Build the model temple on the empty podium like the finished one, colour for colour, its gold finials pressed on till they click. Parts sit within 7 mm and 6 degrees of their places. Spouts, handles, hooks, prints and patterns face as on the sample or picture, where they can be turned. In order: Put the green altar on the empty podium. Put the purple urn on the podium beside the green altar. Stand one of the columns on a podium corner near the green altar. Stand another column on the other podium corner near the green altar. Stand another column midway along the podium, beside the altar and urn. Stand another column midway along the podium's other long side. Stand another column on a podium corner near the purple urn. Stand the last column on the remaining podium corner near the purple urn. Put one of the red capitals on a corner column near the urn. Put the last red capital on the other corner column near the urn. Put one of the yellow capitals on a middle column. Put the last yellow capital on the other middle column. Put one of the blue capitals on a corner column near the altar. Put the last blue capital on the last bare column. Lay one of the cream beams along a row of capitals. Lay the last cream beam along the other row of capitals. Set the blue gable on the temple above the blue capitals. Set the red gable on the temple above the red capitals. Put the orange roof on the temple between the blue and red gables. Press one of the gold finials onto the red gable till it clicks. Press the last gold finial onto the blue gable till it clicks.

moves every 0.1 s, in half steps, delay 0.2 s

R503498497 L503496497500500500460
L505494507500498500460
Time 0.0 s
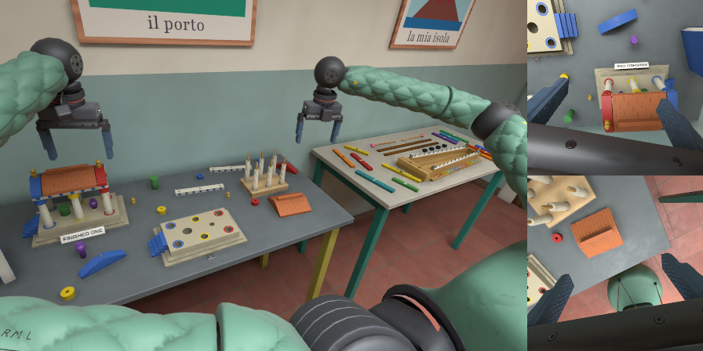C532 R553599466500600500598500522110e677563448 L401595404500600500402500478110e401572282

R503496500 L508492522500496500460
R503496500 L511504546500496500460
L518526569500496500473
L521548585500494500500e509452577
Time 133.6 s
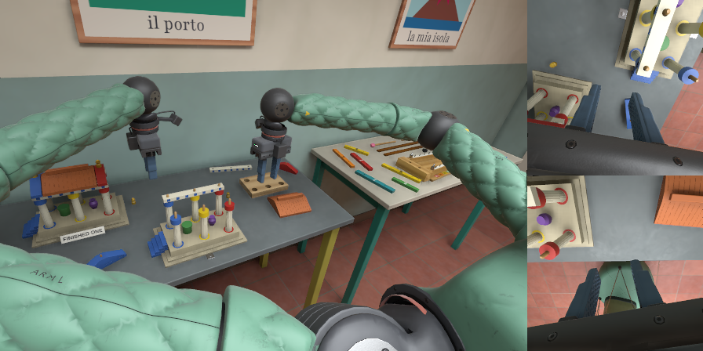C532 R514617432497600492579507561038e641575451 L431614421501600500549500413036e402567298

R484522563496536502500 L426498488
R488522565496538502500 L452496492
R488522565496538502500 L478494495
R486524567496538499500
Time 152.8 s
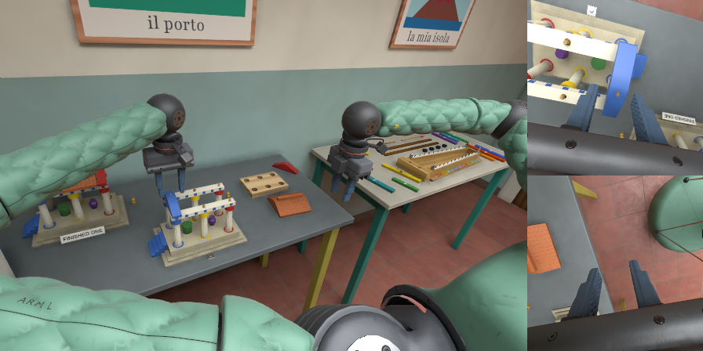C532 R564613412500600500548500412035e686560446 L452616408500600500413500450041e401572293

L564514582500488500500
L566520583500490500500e526458607
L566522581500490500500e531462609
L564520582503490500500e535470607
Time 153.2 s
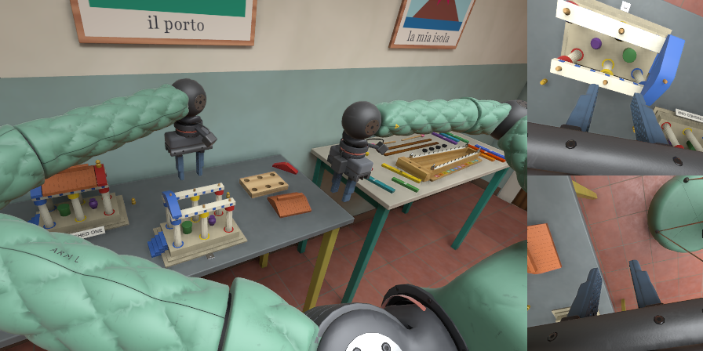C532 R564613413500600500548500412035e685560446 L463613423500600500418500443041e404563311

L566524583503490500500e540478611
L567524585500490500500e543484611
L567522585500488500500e549488613
L565522585503488500500e551494607
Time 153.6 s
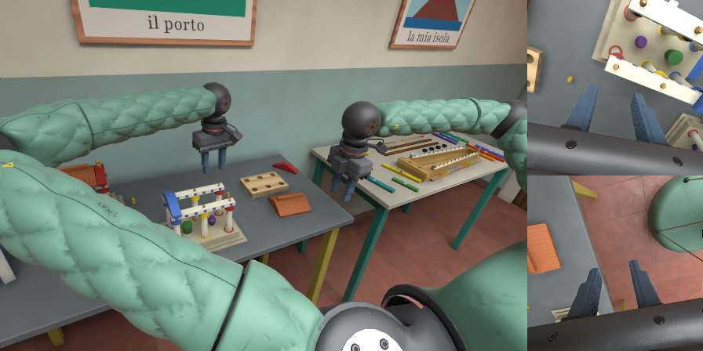C532 R564613412500600500548500412035e685560446 L476619441500600500422500437041e411556333

L566524583503490500500e554498604
L564524582502490501500e559500604
L566524583502490501500e563504602
L565522585501490498500e568506600
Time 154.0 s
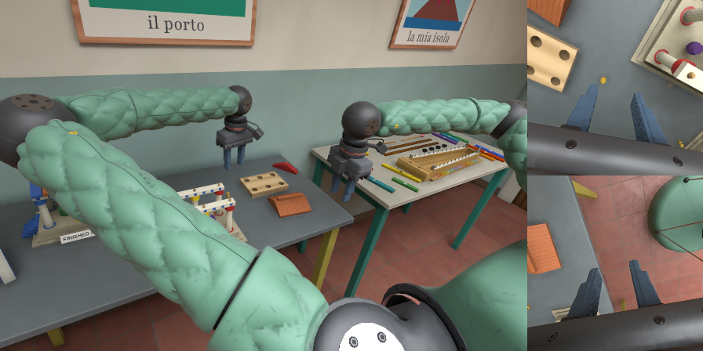C532 R564613413500600500548500412035e685560446 L490624459500600499428500431041e421553354

L566522586501488498500
R501498498 L566522583502488501500
L564524582502490501500
L565522585503490500500e581524591
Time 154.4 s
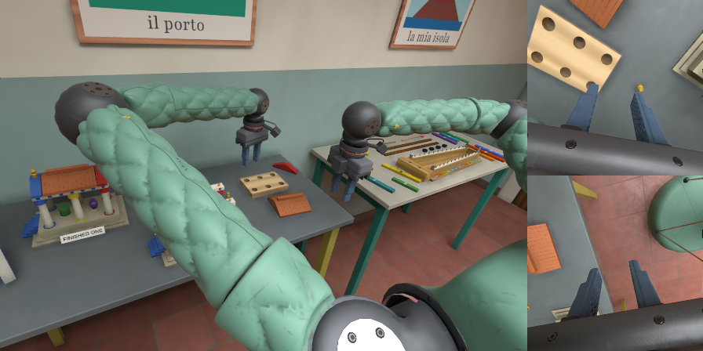C532 R564613413500600500548500412035e685560446 L503630477500600499433500425041e434553373

L564522582503490500500e585522586
L567522585502490501500
L566522583500490500500
L564522582501488498500
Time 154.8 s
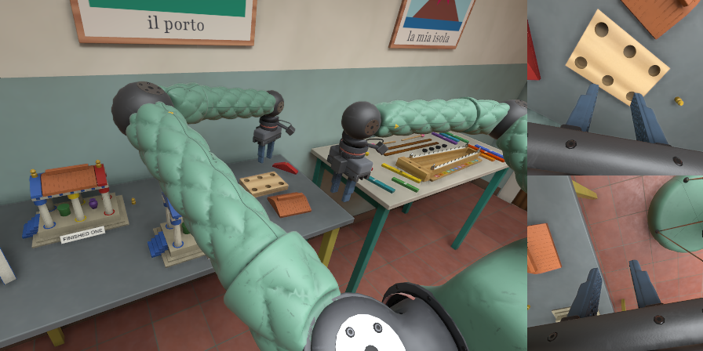C532 R564613413500600500548500412035e685560446 L517635495500600500439500421041e450555390

L563522581503488500500e601538573
L561526580502490501500
L560532578502490501500
L545540561502490501500
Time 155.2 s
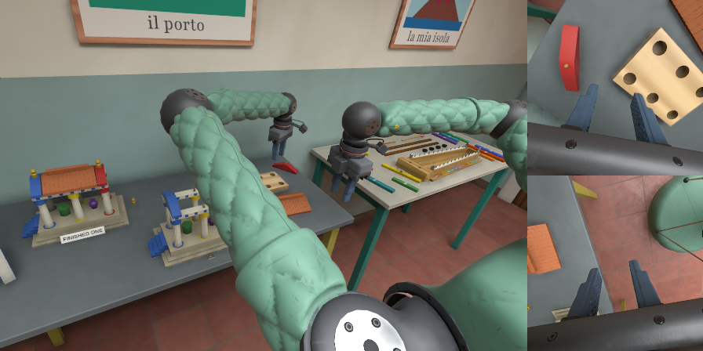C532 R564614413500600500548500412035e685560446 L530641513500600499446500416041e468561405

L526540535502490501500
L510528513503492500500
L500512503
hold
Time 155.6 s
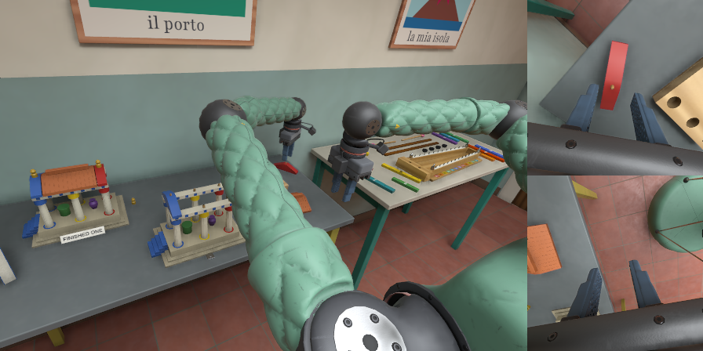C532 R565614413500600500548500412035e685560446 L541650527500600499452499412041e484569415

hold
hold
hold
hold
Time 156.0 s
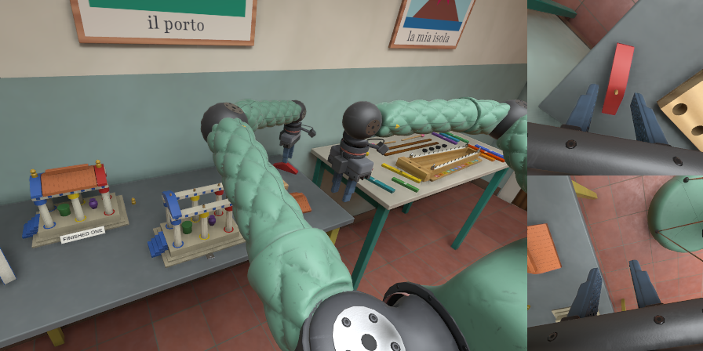C532 R564613413500600500548500412035e685560446 L541651527500600500454500411041e485571415

L494498498
hold
hold
hold
L498508496e518520513
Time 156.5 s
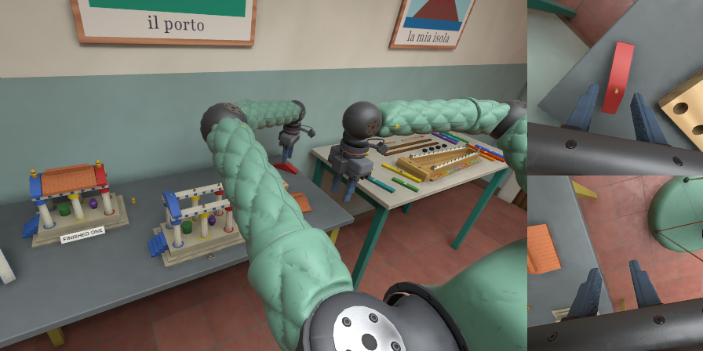C532 R564613413500600500548500412035e685560446 L540652527500600500454500411041e484571415

L498520496e518526513
L498532496e520532514
L500538497
L498530499
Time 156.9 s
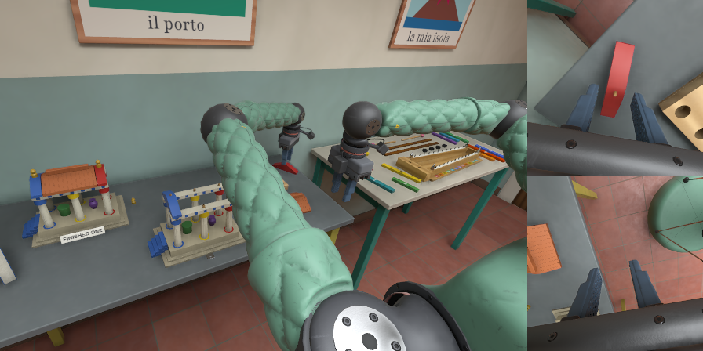C532 R564613413500600500548500412035e685560446 L540655527500600500454500411041e484571415

L498518499
L500506497
hold
hold
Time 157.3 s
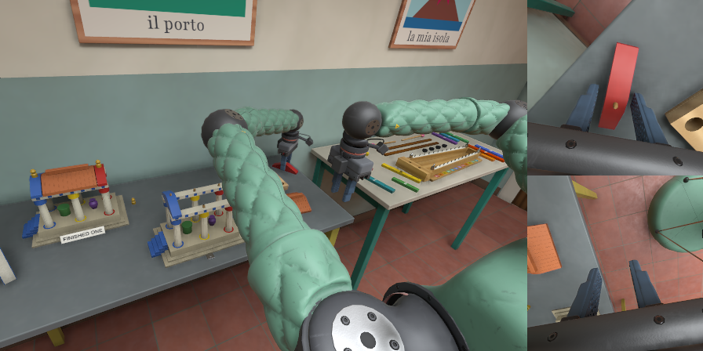C532 R564613413500600500548500412035e685560446 L540661527500600500454500411041e485575416

hold
L500498497500500500460
hold
hold
hold
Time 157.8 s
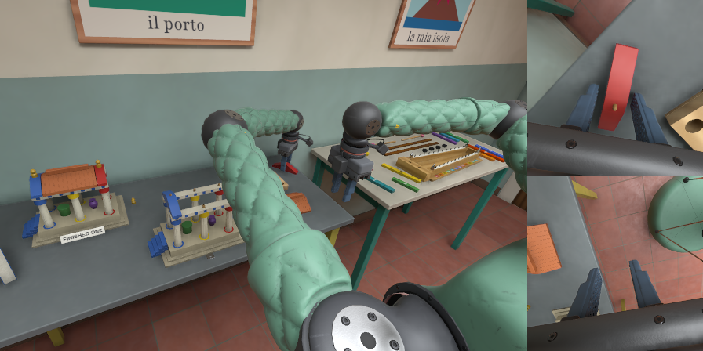C532 R564613413500600500548500412035e685560446 L540661527500600500454500411041e485575416

hold
hold
L498486496
L496470492500502500500
L486454476500506500500
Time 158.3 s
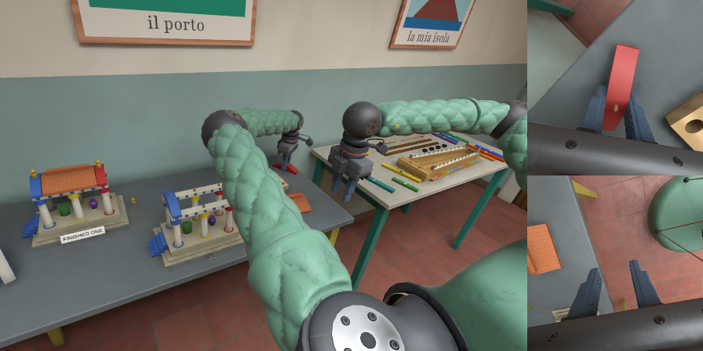C532 R564613413500600500548500412035e685560446 L540661527500600500454500411022e485575416

L471444447500512500500e455468476
L457442423500514500500
L452444411498514499500
L449452408498514499500
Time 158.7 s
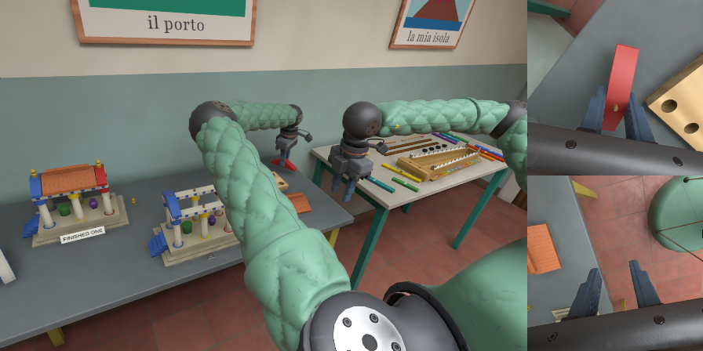C532 R564613413500600500548500412035e685560446 L536652520499600500449500414022e478569412

L447456407498514499500e422474443
L447460404497514500500
L448460403499514502500
L450462407500514500500
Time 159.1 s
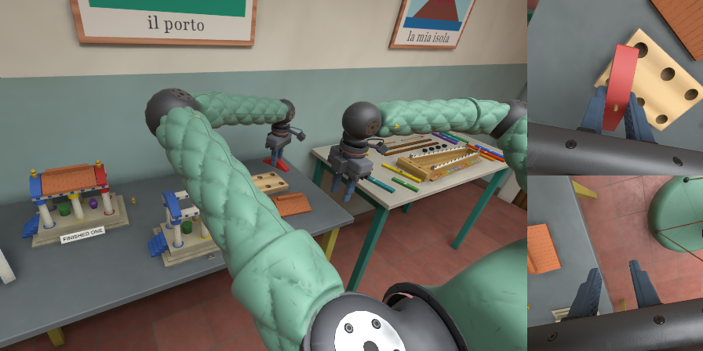C532 R564613413500600500548500412035e685560446 L525643501500600500440500420022e459560399

L448460403498514499500e431488433
L448460403497514500500e435484428
L450462404499514502500e441490430
L449462405499514502500e440494425
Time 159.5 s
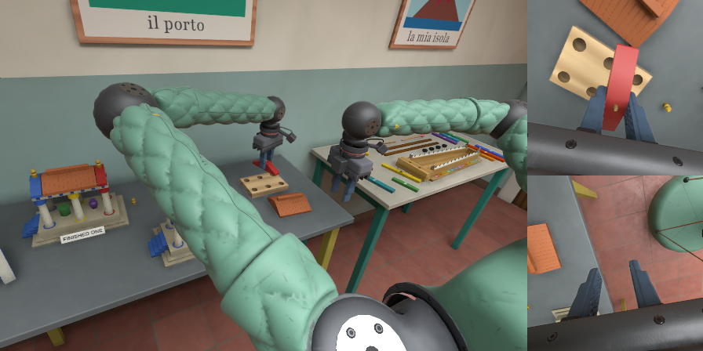C532 R564613413500600500548500412035e685560446 L514635481500600501432501427022e442555383

L449460405497514500500e443500424
L450462404497514500500e444502420
L451462405498512499500e448504418
L450464404499514502500e449506414
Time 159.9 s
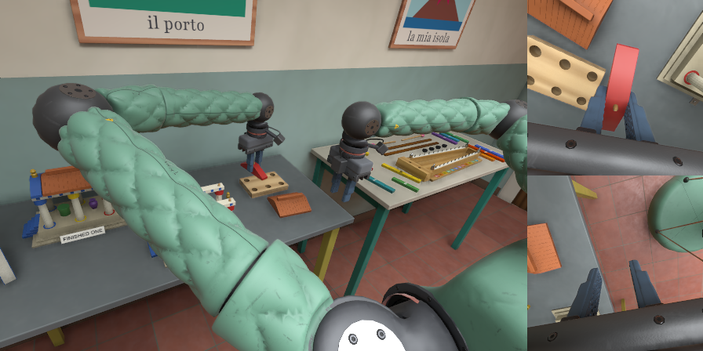C532 R564613412500600500548500412035e685560446 L503628461500600500425500434022e428552364

L448464403499514502500e452514414
L448468403499514502500e455518410
L450476407498514499500e459522411
L457488420497514500500
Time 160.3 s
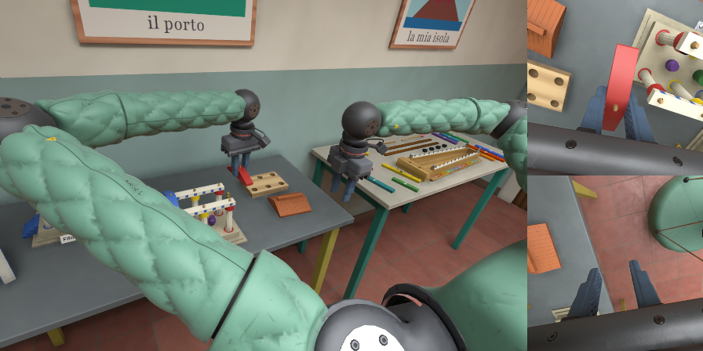C532 R564613412500600500548500412035e685560446 L492621441500600501419500442022e416553344

L470504442499514502500
L484510466499510502500
hold
L501498498500502500500
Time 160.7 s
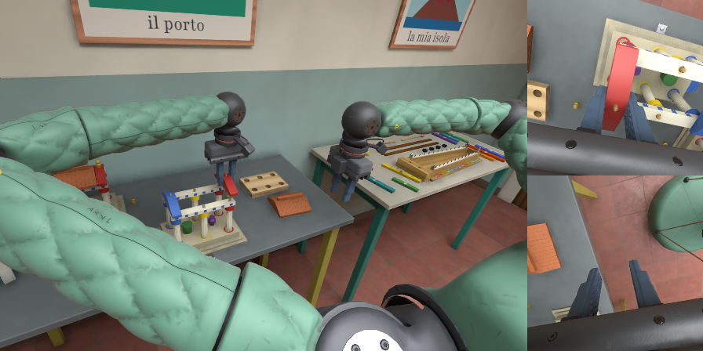C532 R564613412500600500548500412035e685560446 L484620426500600500413500450022e409557327

hold
L503496497
hold
hold
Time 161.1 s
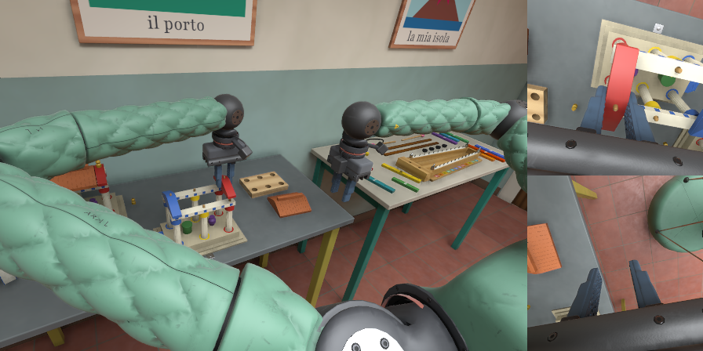C532 R564613413500600500548500412035e685560446 L484621425500600500413500451022e408558325

L504496498
hold
L504496498
hold
hold
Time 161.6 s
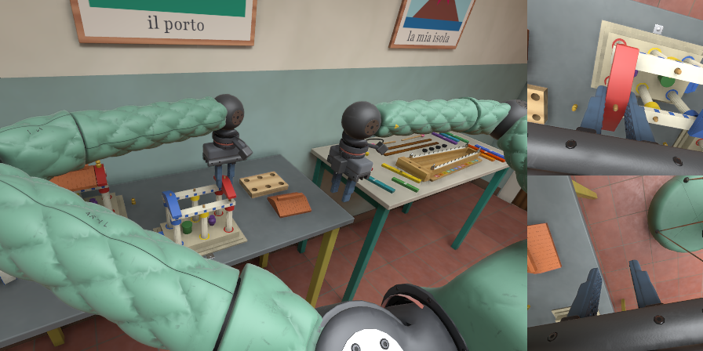C532 R564613413500600500548500412035e685560446 L484621425500600500413500451022e408558325

L504504498
L504512498
L504514498
L503512500
L501508498
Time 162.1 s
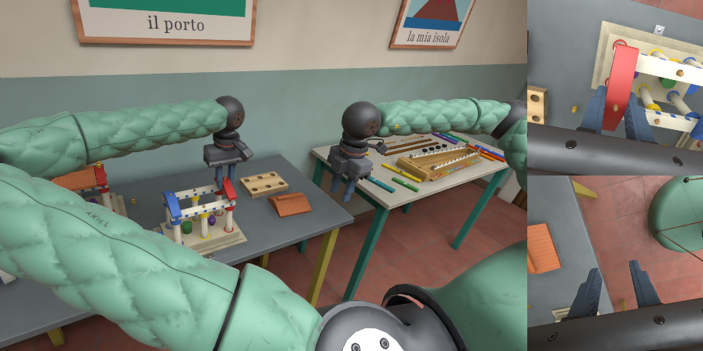C532 R564613413500600500548500412035e685560446 L484622425500600500413500451022e408559325

L501508498
hold
hold
hold
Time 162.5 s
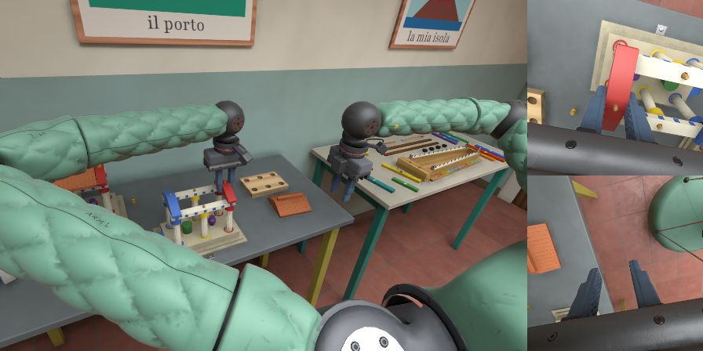C532 R564613413500600500548500412035e685560446 L484625425500600500413500451022e408560325

R503498497500500500495 L503496497500498500515
hold
L501496498500500500500
R503496500
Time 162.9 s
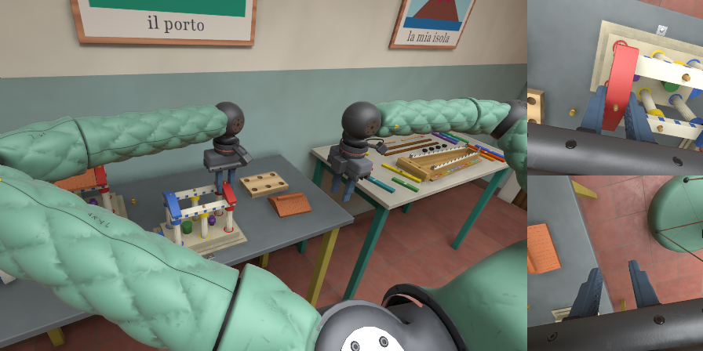C532 R564613412500600500548500412030e685560446 L484625425500600500413500451023e408560325

R502496501 L501494498
R495492512 L501480498
R487492528502502501500 L500460497e506484505
R475510555502504501500 L486438498e504480495
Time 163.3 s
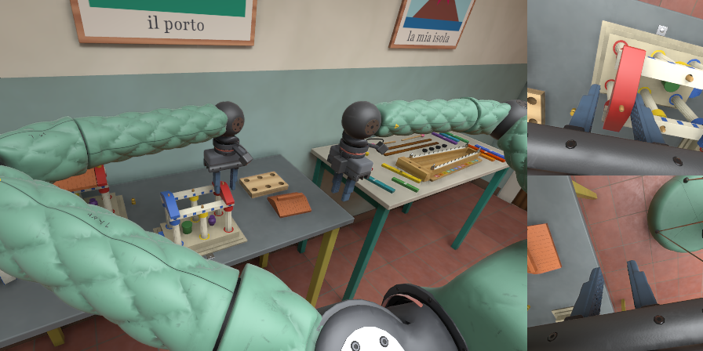C532 R564613413500600500548500412030e685560446 L485625425500600500413500451037e408560325

R466532576500506500500 L466424497e500486484
R460548586 L436432496e493500468
R458556588500504500500 L411452494e488514459
R460558586502504501500 L400468492e488520459
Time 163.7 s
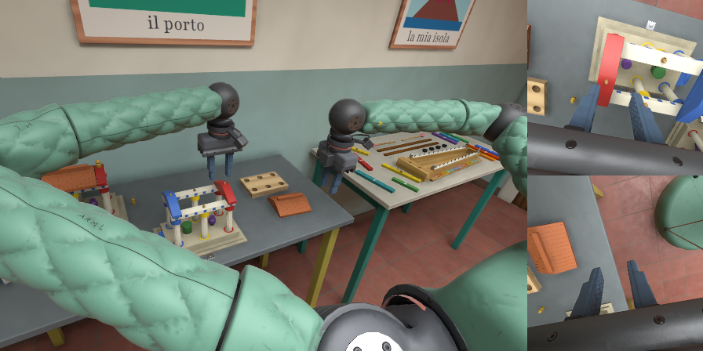C532 R558617426500600500545499411030e682563447 L479612425500600500413500451037e408557322

R460562586502504501500 L394476493e488522459
R461562585502504501500 L396486494e490524465
R462564583502504501500 L396492494e491522470
R465568577502504501500 L396496494e492524472
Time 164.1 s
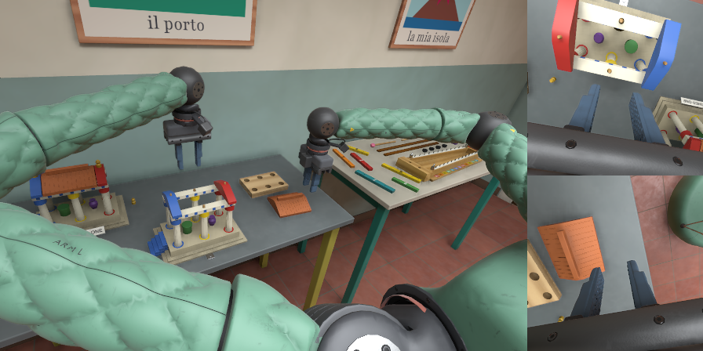C532 R549630445500600499543499410030e676571450 L457606424501600500413500451037e404561311

R468570570502504501500 L394496493e494522476
R475562552502504501500 L393496492e495518481
R487548531502504501500 L391496493e497512485
R495524512 L393496494
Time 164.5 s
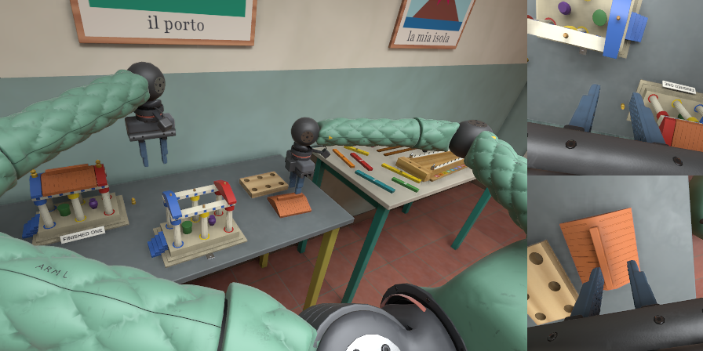C532 R541645460500600499540499408030e668579452 L434606423501600500413500451037e402566302

R500508503 L394494493
L397494493
L399496494
L420498496e501496508
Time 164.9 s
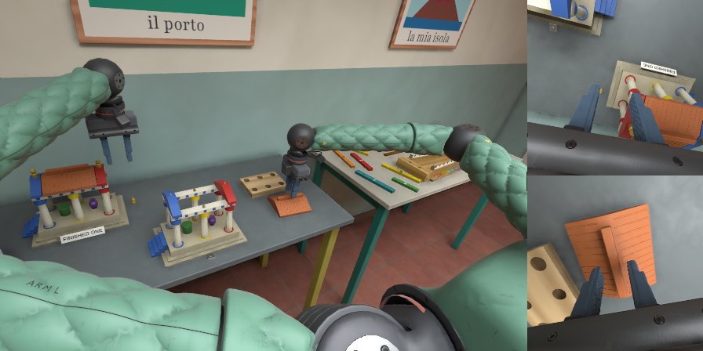C532 R540650463500600500539500408030e666583452 L411606422501600500413500451037e402569297

L446496497
L476492498
hold
hold
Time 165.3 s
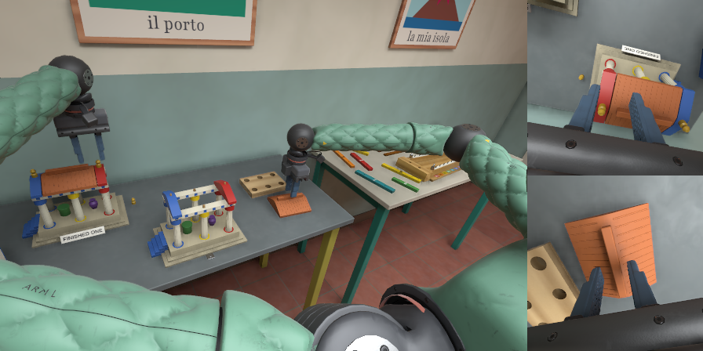C532 R540650463500600500539500408030e666583452 L395606421501600500413500451037e401570296

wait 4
L503496500
hold
hold
hold
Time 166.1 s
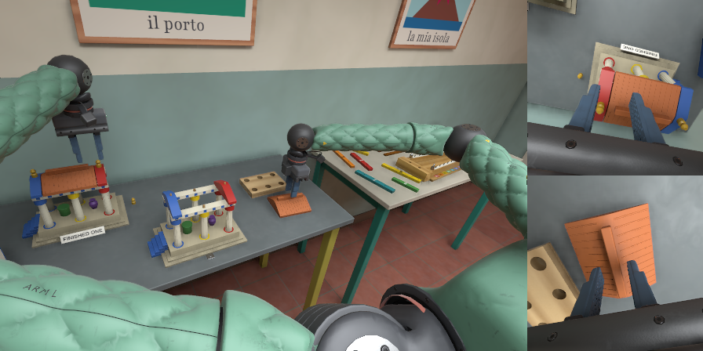C532 R540650463500600500539500408030e666583452 L395606421500600500413500451037e401570296

R501508498
R503518497
R503522497
R503516500
R501508498
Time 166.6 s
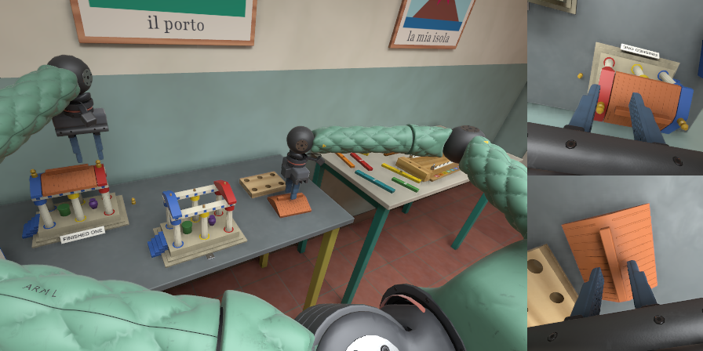C532 R540653463500600500539500408030e666584452 L395606421500600500413500451037e401570296

R501500498
hold
hold
R501498498500502500469
hold
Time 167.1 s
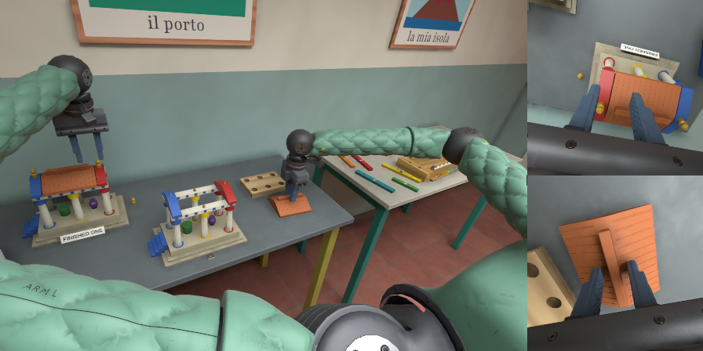C532 R540655463500600500539500408030e666585452 L395606421500600500413500451037e401570296

hold
R503496500
hold
hold
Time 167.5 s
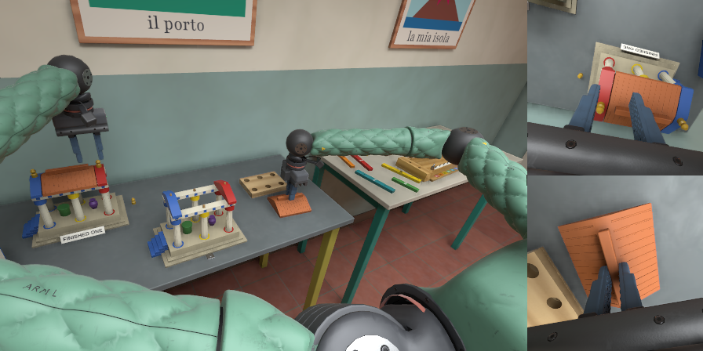C532 R540655463500600500538500408011e665586452 L395606421500600500413500451037e401570296

R501486498
R501470498
R498444496500498500500
R495418493
R486400488500496500500e476450498
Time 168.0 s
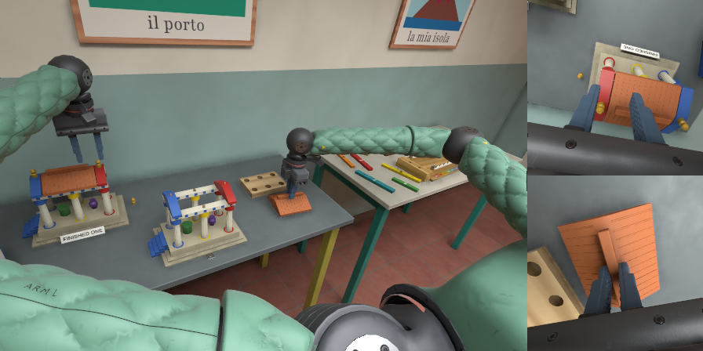C532 R540653463500600500538500408011e666584452 L395606421500600500413500451037e401570296

R477396481
R465398473
R454402467502498501500
R445416462500496500500
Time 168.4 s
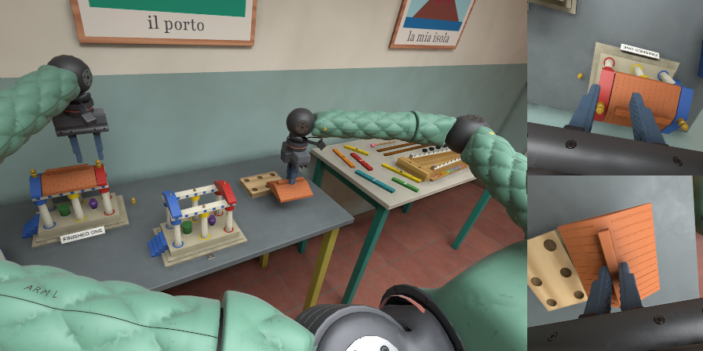C532 R537634461500600499540500408011e663574451 L395606421500600500413500451037e401571296

R436426458500496500500
R429436451
R423442446502498501500
R419452444500498500500
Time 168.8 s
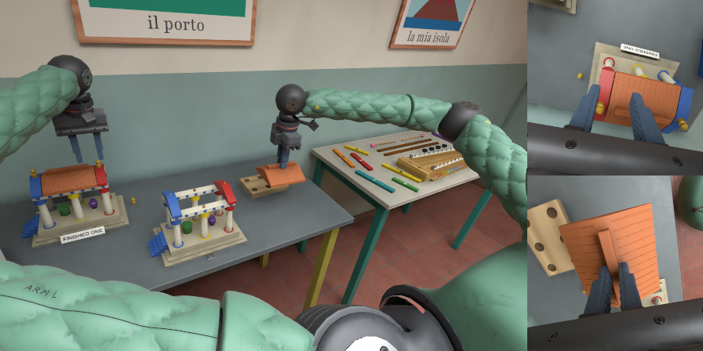C532 R525617454500600500542500409011e652565450 L395606421500600500413500451037e401571296

R419458444500496500500
R418462442
R416462441502498501500
R416464441502498501500e401482472
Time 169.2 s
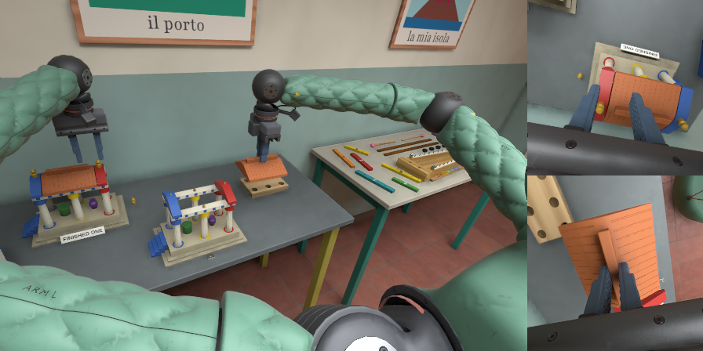C532 R507607442500600500544500410011e634559448 L395606421500600500413500451037e401571296

R418468442500496500500e402482468
R415476440
R414486441
R417502444500498503500
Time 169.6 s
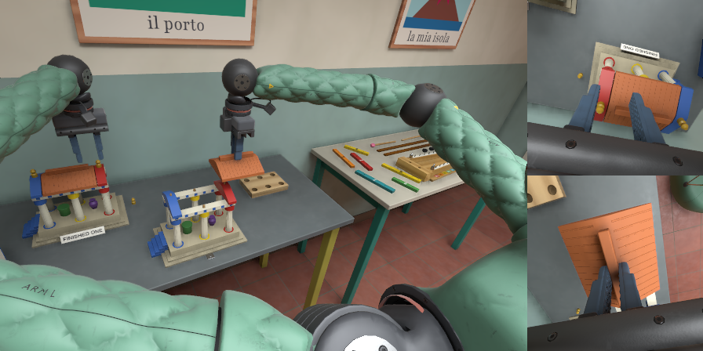C532 R489600430501600500545500411011e615554442 L395606421500600500413500451037e401570296

R429524451500496503500
R448542462
R474544478500498500500
R494530492500498500500
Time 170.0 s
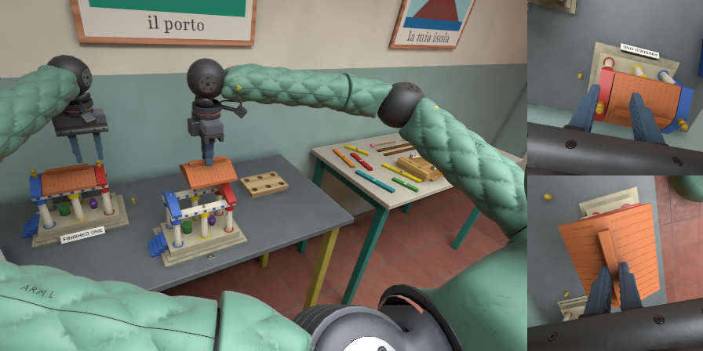C532 R471601419500600500547500412011e597554435 L395606421500600500413500451037e401570296

R503512497
hold
hold
hold
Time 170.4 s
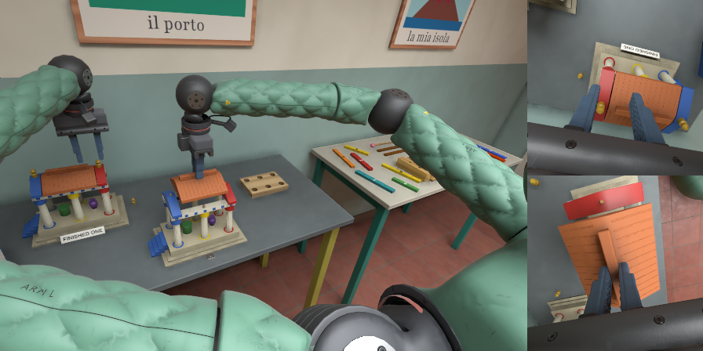C532 R467609416500600500548500412011e593558434 L395606421500600500413500451037e401570296

R501504498
R501512498
R503512497
R503510497
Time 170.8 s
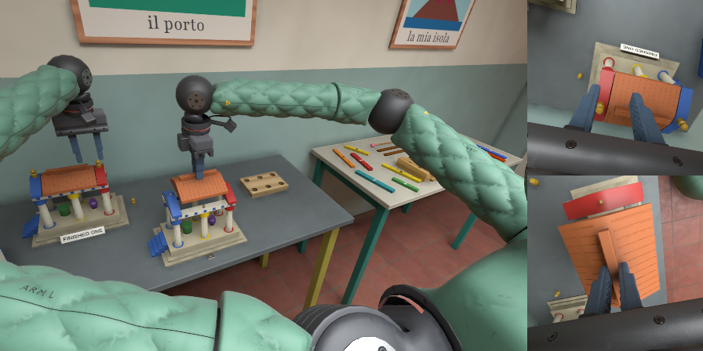C532 R467609416500600500548500412011e593558434 L395606421500600500413500451037e401570296

R504512498
R503516500
R501522498
R501524498
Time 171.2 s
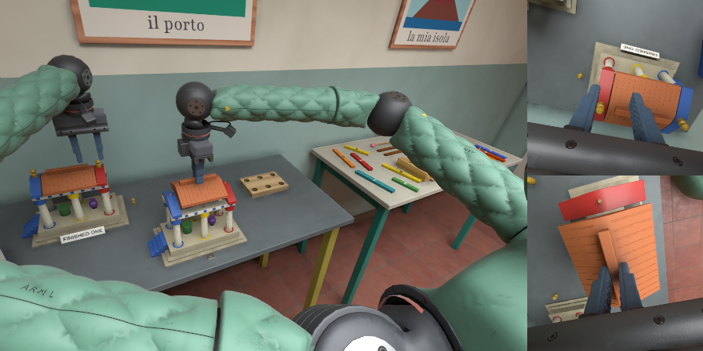C532 R467613416500600500548500412011e593560435 L395606421500600500413500451037e401570296

R501518498
R503508500502500501500
hold
hold
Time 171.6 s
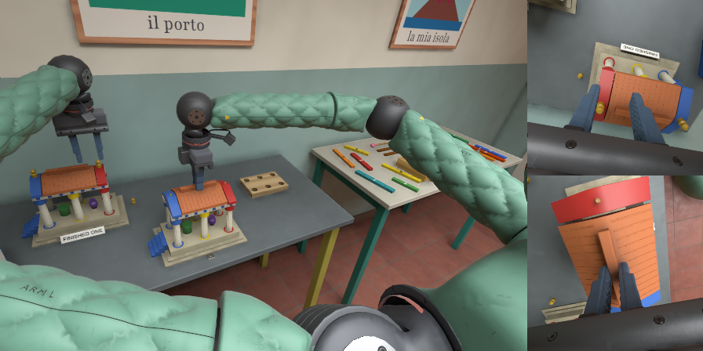C532 R467618416500600500548499412011e593563435 L395606421500600500413500451037e401570296

R503496497
hold
R503498497500500500520
hold
hold
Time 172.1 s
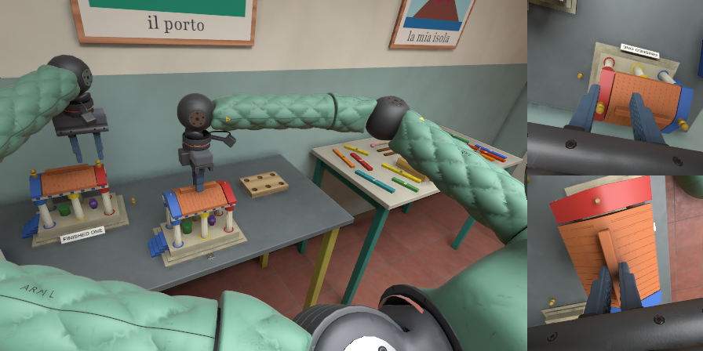C532 R467619416500600500548500412011e593563435 L395606421500600500413500451037e401570296

R503496500
R503494500
R503480500500496500500
R505464507500492500500
